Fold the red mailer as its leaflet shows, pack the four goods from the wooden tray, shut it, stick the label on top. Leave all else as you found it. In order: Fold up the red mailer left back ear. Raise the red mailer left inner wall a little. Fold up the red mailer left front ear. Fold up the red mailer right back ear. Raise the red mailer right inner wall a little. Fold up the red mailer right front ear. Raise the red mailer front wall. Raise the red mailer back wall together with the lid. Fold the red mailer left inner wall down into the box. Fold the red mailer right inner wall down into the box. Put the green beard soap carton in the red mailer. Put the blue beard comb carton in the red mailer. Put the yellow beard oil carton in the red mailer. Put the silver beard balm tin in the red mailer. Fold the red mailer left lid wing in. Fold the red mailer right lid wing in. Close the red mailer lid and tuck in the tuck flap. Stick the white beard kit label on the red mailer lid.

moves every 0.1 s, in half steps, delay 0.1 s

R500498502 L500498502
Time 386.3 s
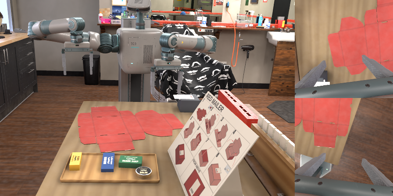C519 R408602645500600500403500477128e339549693 L528615610500600500403500477128e586558672

R500496502 L502496502
R500488502e502490498 L500490502e496494499
R503478504e502480498 L503478504e498484498
R503466504e502468498 L501466504e498470498
R503456504e501458496 L503456504e498460498
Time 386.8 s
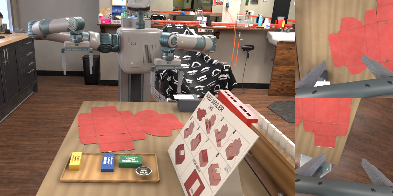C519 R408601645501600501403501477128e339548693 L528614610500600500403500477128e586556672

R500446502e501448496 L500448502e496450499
R500438502e502440498 L500438502e496444499
R500430502e504436497 L500430502e494438499
R503432504e504440497 L501432504e496442499
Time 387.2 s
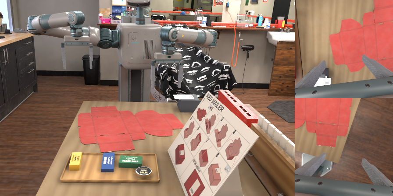C519 R408593645500600500403501477128e339540692 L528606610500600500403500477128e586548672

R503436504e503444495 L503438504e496446499
R503442504e503446495 L503444504e496450499
R502446502e501448496 L502446502e496450499
R500446502e502446498 L500444502e495448497
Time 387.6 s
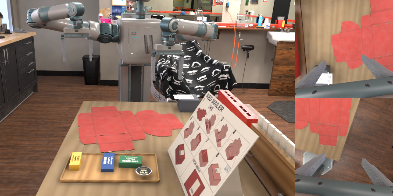C519 R408582645500600500403501477128e339530692 L528595610500600500403500477128e586539672

R500442502e502442498 L501442504e495446497
R501440504e502440498 L501440504e496446499
R503442504e502442498 L501442504e496446499
R503444504e503446495 L502446502e496448499
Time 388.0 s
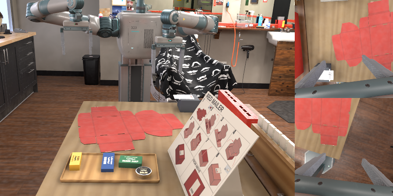C519 R408573645500600500403501477128e339521693 L528586610500600500403500477128e586530672

R503446504e501448496 L502448502e496450499
R502444502e501444496 L502446502e495448497
R500442502e502442498 L501442504e495446497
R501440504e502440498 L501440504e496444499
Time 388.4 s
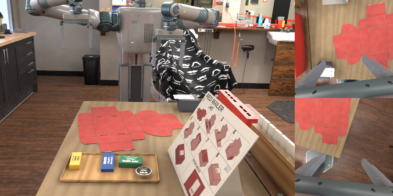C519 R408564645500600500403501477128e339512692 L528577610500600500403500477128e586521672

R501440504e502442498 L501440504e496444499
R503440504e503442495 L503440504e496446499
R503442504e503444495 L503442504e495448497
R502440502e503442495 L503442504e495446497
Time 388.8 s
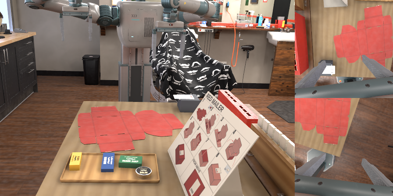C519 R408555645500600500403501477128e339503693 L528568610500600500403500477128e586511672

R502440502e502442498 L500442502e495446497
R501440504e502442498 L500440502e493444497
R501442504e502442498 L501440504e493446497
R501442504e502444498 L501442504e496446499
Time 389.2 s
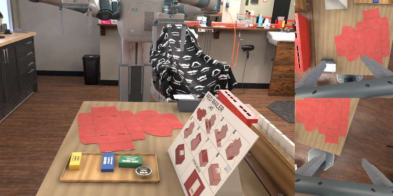C519 R408545645501600500403501477128e339493692 L528559610500600500403500477128e586502672

R503444504e503444495 L503444504e496448499
R503450504e501446496 L503450504e496452499
R503458504e501450496 L503458504e497456496
R503470504e502462498 L501470504e497468496
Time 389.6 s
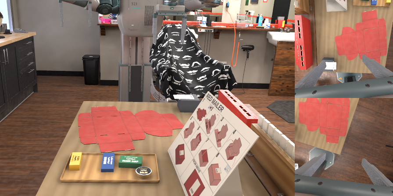C519 R408537645500600500403501477128e339484693 L528549610500600500403500477128e586493672

R500480502
hold
L502494502
hold
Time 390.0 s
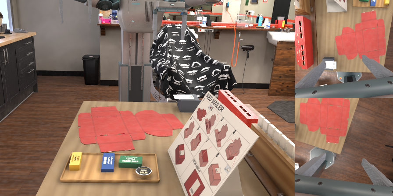C519 R408533645500600500403501477128e339480693 L527546611500600500403500477128e586489672

R503496504
hold
hold
hold
B498496504
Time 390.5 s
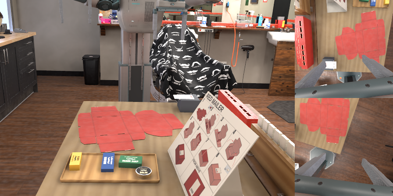C519 R408533645500600500403501477128e339480693 L528546610500600500403500477128e586489672

B495491509
B492484516
B490479521
B487473527
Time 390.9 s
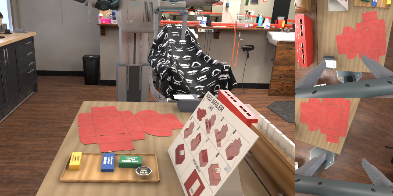C519 R408533643500600500404500474128e337480690 L529546613500600500404500474128e585488675

B484467532
B481461537
B480457542
B478453547
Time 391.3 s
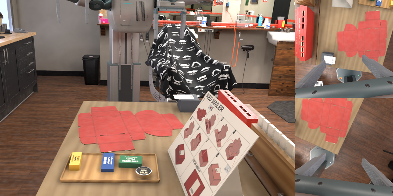C519 R405533640500600500407500464128e331480680 L528546621500600500407500464128e579488687

B476448551
B474444555
B473441558
B472438561
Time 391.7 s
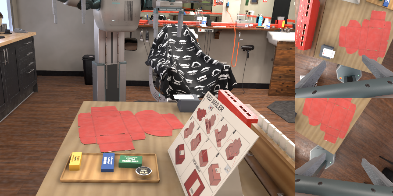C519 R402533633500600501413500451128e323480662 L527546634500600500413500451128e568489706

B471435563
B471433565
B470432566
B470431567
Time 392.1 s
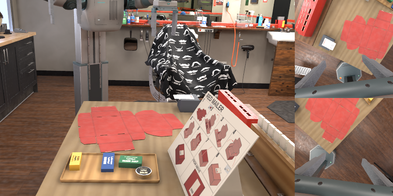C519 R400533625500600501424501435128e317480639 L522546648500600500424500435128e549489727

B469431568
B470431568
B470432567
B470433565
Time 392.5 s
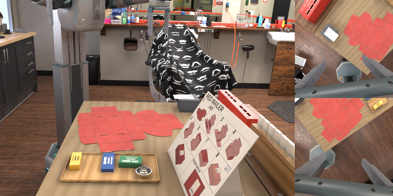C519 R400533616500600501438501421128e316480613 L515546663500600500438500421128e526489745

B471435563
B472438561
B473441558
B474444555
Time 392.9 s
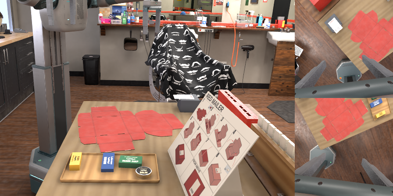C519 R401533607500600501454501411128e319480589 L506546674500600500454500411128e501489758

B477448551
B478453547
B480457542
B482462537
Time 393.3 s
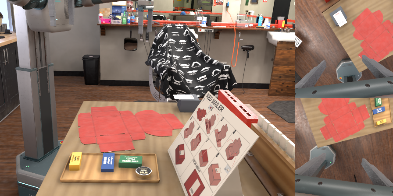C519 R403533600500600501467501406128e326480570 L497546683500600500467500406128e479489765

B485467532
B487473527
B489479521
B492485515
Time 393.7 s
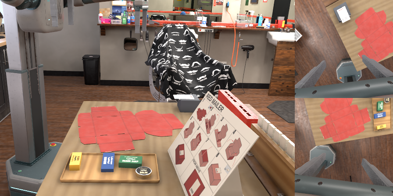C519 R405533596500600501476501403128e331479559 L491546687500600500476500403128e465489767

B495491509
hold
B500497502
B500492503
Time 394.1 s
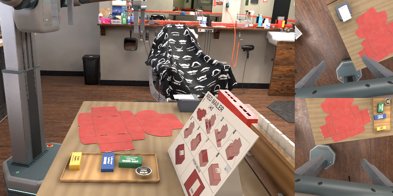C519 R405533596500600501478501402128e333479555 L489546688500600500478500403128e460489768

B500485506
B500480508
B500474510
B499469513
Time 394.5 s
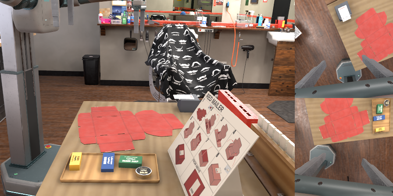C519 R406533591500600500480500402128e334480550 L489546685500600500480500402128e458488764

B499463515
B499459517
B500455518
B500451520
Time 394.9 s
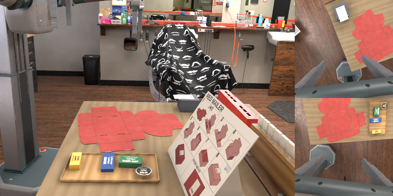C519 R408533579500600500484500401128e337480536 L486546677500600500484500401128e453488756

B500447521
B499443523
B500440524
B500437526
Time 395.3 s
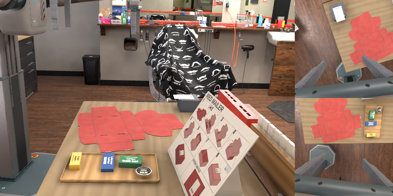C519 R413533563500600501490500400128e344480516 L484546665500600500490500400128e446489742

B500435526
B499433527
B500432527
B500432528
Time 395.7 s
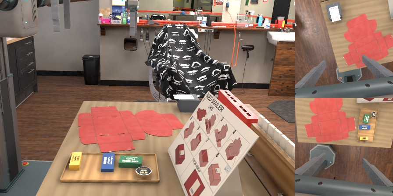C519 R419533543500600501498501400128e354480492 L482546651500600500498500400128e438489725

B500432528
B500432528
B500432527
B500434527
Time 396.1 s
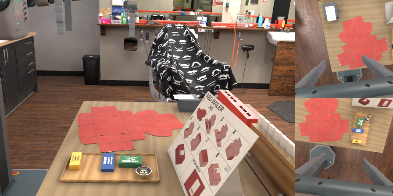C519 R427533523500600501506501400128e367480467 L481546636500600500506500400128e431489706

B500436526
B500438525
B500440524
B500443523
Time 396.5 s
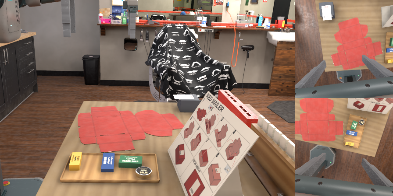C519 R436533505500600501514501401128e381480444 L482546621500600500514500401128e427489688

B500447522
B499451520
B499456518
B499460516
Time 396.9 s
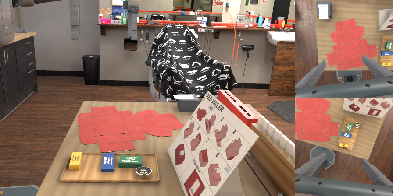C519 R445533491499600501520501402128e394480426 L483546610500600500520500402128e424489673

B500465514
B500470512
B500475510
B499480508
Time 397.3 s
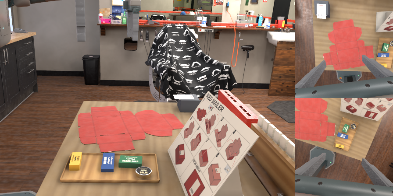C519 R451533483500600501524501403128e403479415 L484546603500600500524500403128e422489662

B499486506
B500493503
hold
hold
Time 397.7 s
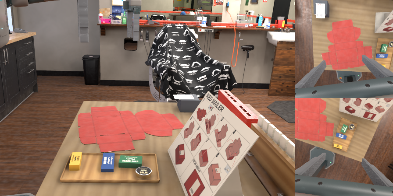C519 R453533479500600501525501403128e407479410 L484546600500600500525500403128e422489658

hold
hold
hold
hold
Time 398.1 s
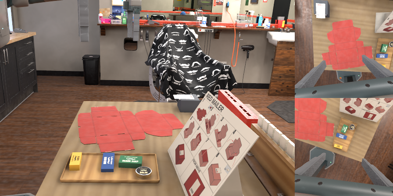C519 R453533480500600500525500403128e407480410 L485546601500600500525500403128e422489658

L496498501
hold
hold
L496498503
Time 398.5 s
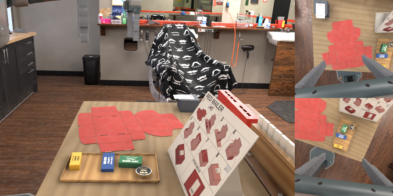C519 R453533480500600500525501403128e406480410 L485546600500600500525500403128e422488658

R497498505
R496500511504500501500
R494504522507500503500
R494506532511500502500
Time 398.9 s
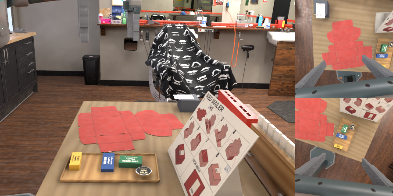C519 R453533481499600501525502403128e407480410 L484546600500600500525500403128e422489658

R492508544513500504500
R491508557517500505500
R489510567522502508500
R487510578526502509500
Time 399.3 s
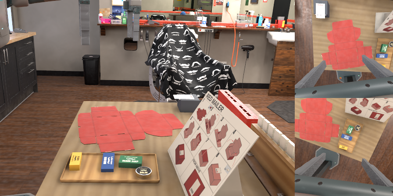C519 R452535488497600509525510404128e408480411 L485546600500600500525500403128e422488658

R485510589531504510500
R483508597533506512500
R481504608535508513500
R478500614540510517500
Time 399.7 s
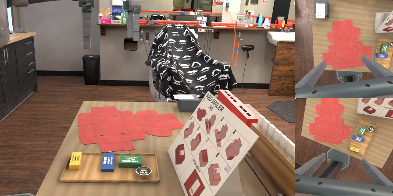C519 R450537502491596526522527406128e411481413 L485546600500600500525500403128e422488658

R477496623543512520500
R477490629545514524500
R479482633548518525500
R482474636549522529500
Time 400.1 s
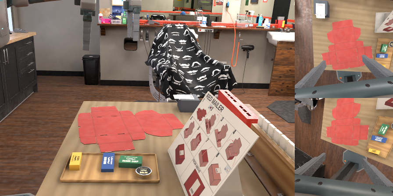C519 R447536522483586548511550414128e416483415 L484546600500600500525500403128e422488658

R486468635549526531500
R492462634550530535500
R502456632551534539500
R513452626551538543500
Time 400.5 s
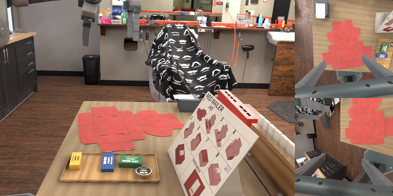C519 R445531544478566572488571431128e421486419 L485546600500600500525500403128e422488658

R526452619550542545500e536534528
R540454610548546548500
R554458599545550552500
R568468586541554555500
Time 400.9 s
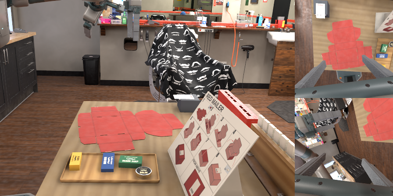C519 R450524563484539591455579458128e427491423 L485546600500600500525500403128e422488658

R581480572540556557500
R593498557536560560500
R602516543533562563500
R606534530528564568500
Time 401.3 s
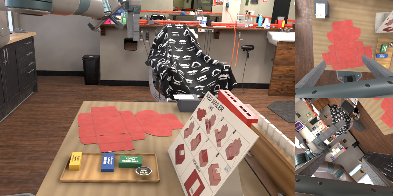C519 R464522575505516599423564494128e432500428 L485546600500600500525500403128e422488658

R606550520525566573500e525568532
R600556511525566583500
R589556509525566597500
R570546513529562606500
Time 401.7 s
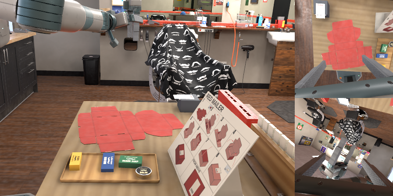C519 R482529578535511593408525532128e436510433 L485546600500600500525500403128e422488658

R548536517530556612500
R527534521530550612500
R508538519528548611500
R491548518526548609500
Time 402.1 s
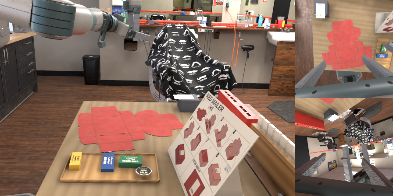C519 R490536580552524582427462557128e442514440 L485546600500600500525500403128e422488658

R478560514521550606500
R467570511517552605500
R456580505510552604500
R445582501508552600500
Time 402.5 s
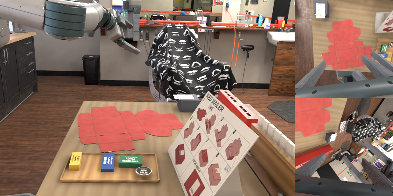C519 R488546582552547571482425563128e447516449 L485546600500600500525500403128e422488658

R434580497502552593500
R427576494499550588500
R421568491494548581500e518522551
R416560488490546575500
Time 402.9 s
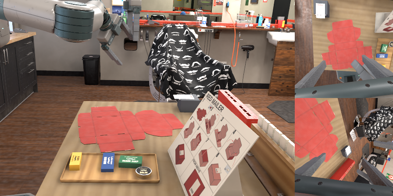C519 R477559581539571559541430558128e450518457 L485546600500600500525500403128e422488658

R413552485487542570500
R413542485486538562500e512518540
R417532482483534556500e512516538
R419524481481532551500e510518539
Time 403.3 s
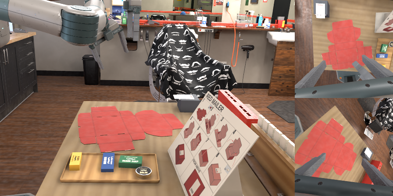C519 R464568579521586546577457547128e453521464 L485546600500600500525500403128e422488658

R425520482482528544500
R431514483483524538500
R440510483484520534500
R446506484485518527500e505510524
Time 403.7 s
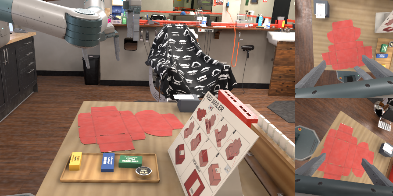C519 R452572576504593535591482537128e454523469 L484546600500600500525500403128e422488658

R455502487486514523500e504512522
R463502489487512519500e503512518
R472498491491508514500e503506514
R481498496
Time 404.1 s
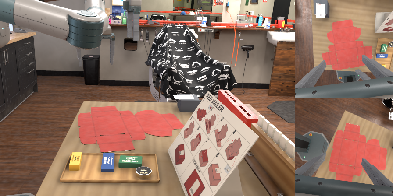C519 R445572574494596528596497529128e455524472 L484546600500600500525500403128e422488658

hold
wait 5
R496498501
R494496501
hold
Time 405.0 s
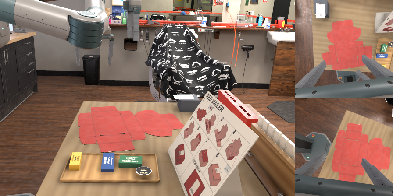C519 R444572573492596527596500528128e455525473 L484546600500600500525500403128e422488658

hold
hold
R511530504500500500460 L493524516500500500460
R524566508500500500460 L490554531498500500460
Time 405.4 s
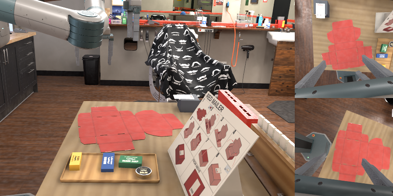C519 R443572573492596527596500528128e455525473 L484546600500600500525500403128e422488658

R541608512500500500460 L485592550498500498460
R550632517500500500477 L482614563496498499474
R557646519 L479628571
R559652519 L478632574496498499500e467574562
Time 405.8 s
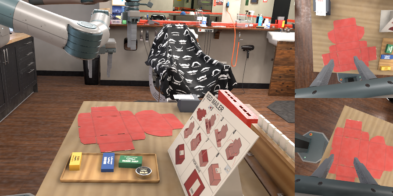C519 R450589575491596527596501529070e453532473 L483561608500600499526499403070e420496665

R559654519500502498500 L478632574
R556650517 L478632574496498499500
R552632514 L478632574
R541608510 L478634574496498499500
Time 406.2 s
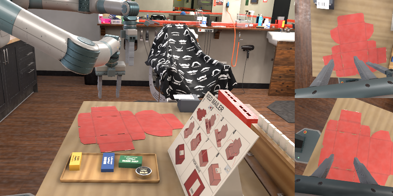C519 R460614578491596526596501528070e449545477 L480583620501600496527496404070e414508675

R528568507 L478634574
L480634573497498496500e460574532
L479632571497498496500e462568526
L479626569e467564519
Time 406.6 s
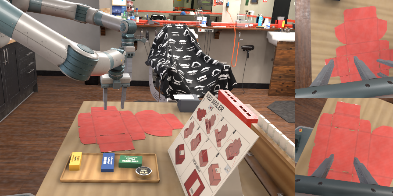C519 R465626580492596527596500528070e447551480 L477605632501600494527494404070e407521682

L481610561498500498500e472558512
L485588548498500498500e479548506
L490556531
R498498498
